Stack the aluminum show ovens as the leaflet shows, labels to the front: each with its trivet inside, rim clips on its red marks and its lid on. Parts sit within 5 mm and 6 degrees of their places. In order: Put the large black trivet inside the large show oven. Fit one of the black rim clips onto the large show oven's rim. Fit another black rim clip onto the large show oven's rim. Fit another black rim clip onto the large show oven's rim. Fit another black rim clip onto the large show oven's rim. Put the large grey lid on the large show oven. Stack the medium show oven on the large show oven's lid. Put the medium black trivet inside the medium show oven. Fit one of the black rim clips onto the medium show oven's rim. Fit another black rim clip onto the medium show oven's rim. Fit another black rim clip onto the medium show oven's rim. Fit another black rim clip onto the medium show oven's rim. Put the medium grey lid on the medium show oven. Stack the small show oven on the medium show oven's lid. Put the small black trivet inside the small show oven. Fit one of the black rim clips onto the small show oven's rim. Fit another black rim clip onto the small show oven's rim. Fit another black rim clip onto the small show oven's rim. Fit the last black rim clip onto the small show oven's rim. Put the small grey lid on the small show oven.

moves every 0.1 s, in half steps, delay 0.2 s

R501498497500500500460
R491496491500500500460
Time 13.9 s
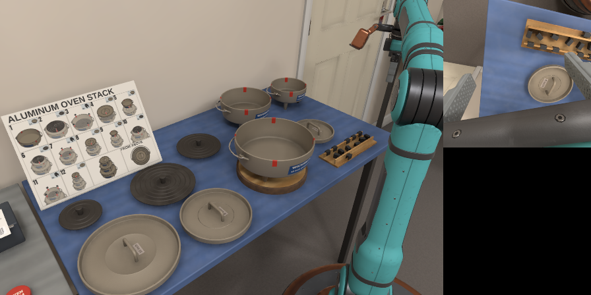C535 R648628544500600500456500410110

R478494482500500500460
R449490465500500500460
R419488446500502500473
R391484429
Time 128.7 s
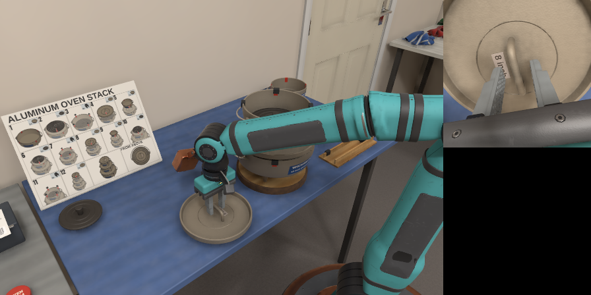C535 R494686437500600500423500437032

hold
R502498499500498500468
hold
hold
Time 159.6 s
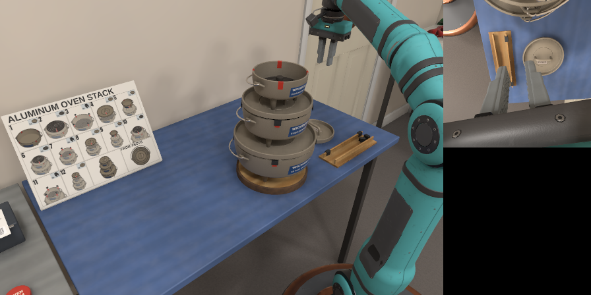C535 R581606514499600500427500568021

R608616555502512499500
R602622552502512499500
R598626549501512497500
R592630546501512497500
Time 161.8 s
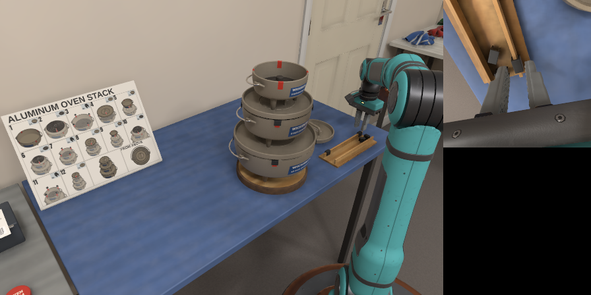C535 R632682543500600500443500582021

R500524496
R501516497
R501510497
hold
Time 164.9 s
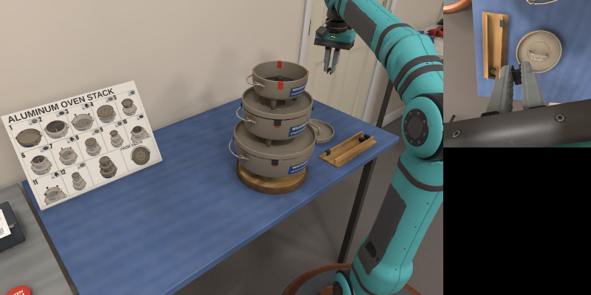C535 R583612520501600500414501550012

R367420439501472502500
R360432436499472503500
R355444434498472501500
R352460433498472501500
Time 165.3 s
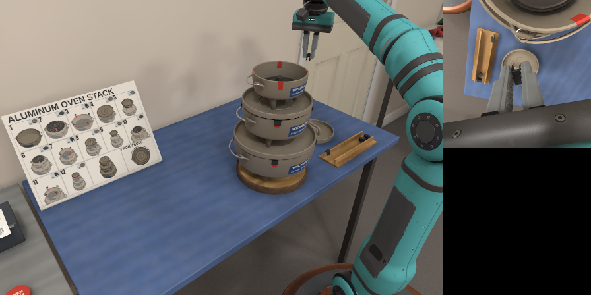C535 R562597511501600501407500536012

R351474434498474501500
R358490435499476503500
R369504440499478503500
R403520454499484503500
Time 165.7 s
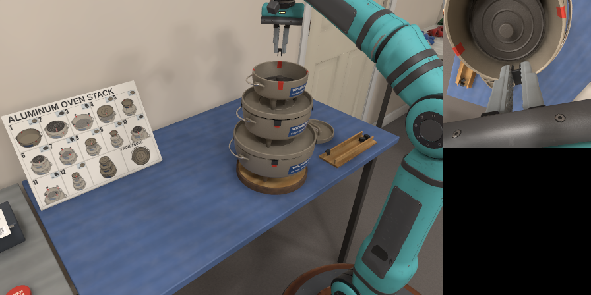C535 R538590500501600501402501521012

R438530471499490503500
R471526488
hold
R497504499
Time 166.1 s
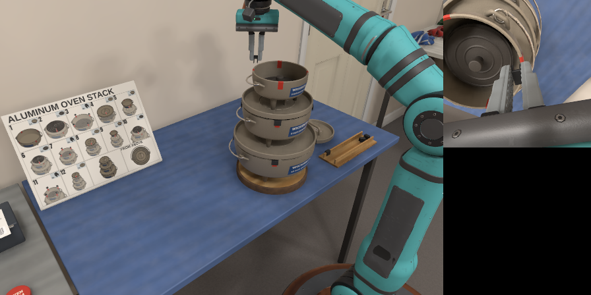C535 R522594492501600501401501512012

hold
hold
hold
R501512497
R501526497497500499500
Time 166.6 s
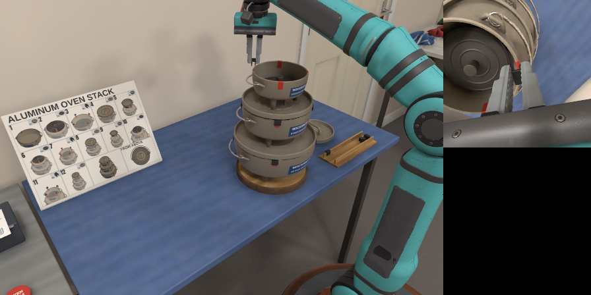C535 R521595492500600501401500512012

R501536497
R501532497
R501524497
R499514498
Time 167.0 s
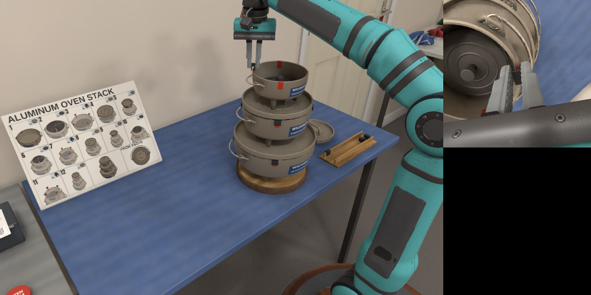C535 R521599492500600499401500512012

R499508498
R499502498500500500510
R501500497501498502509
hold
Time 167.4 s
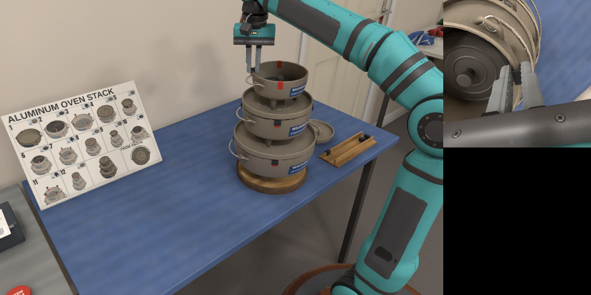C535 R521602492500600499401501512012

hold
hold
hold
R502478499
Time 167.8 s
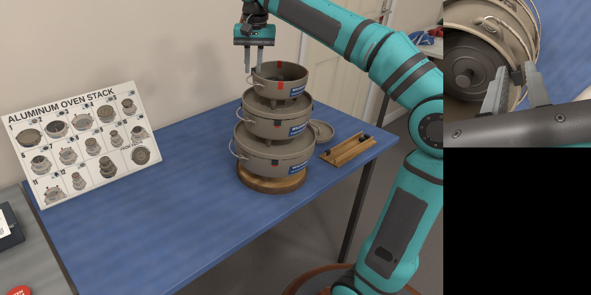C535 R521602492500600500401500511021

R505460502
R523438515500498500500
R549432531500494500500
R588450554500488500500
R619476572500484500495
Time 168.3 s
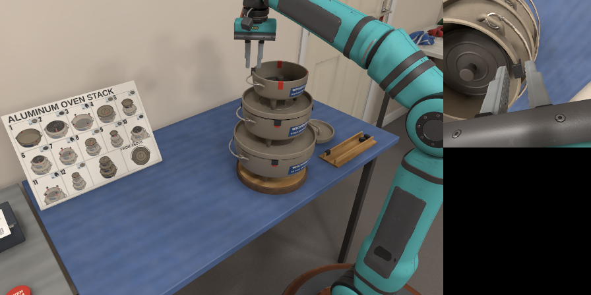C535 R522597493500600500401500511021

R639506580501482497500
R646526581501480497500
R648544576501478497500
R647556570502478499500
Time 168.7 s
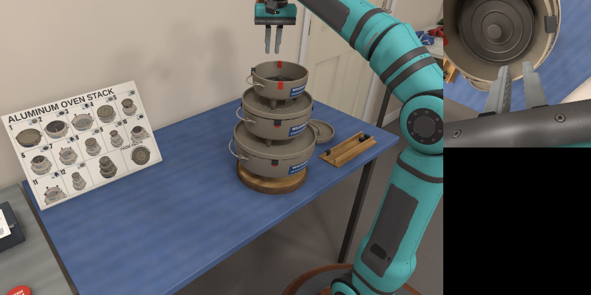C535 R538592504499600499400499503016

R644568564502478499500
R640576560502478499500
R637586554501478497500
R632594550502478499500
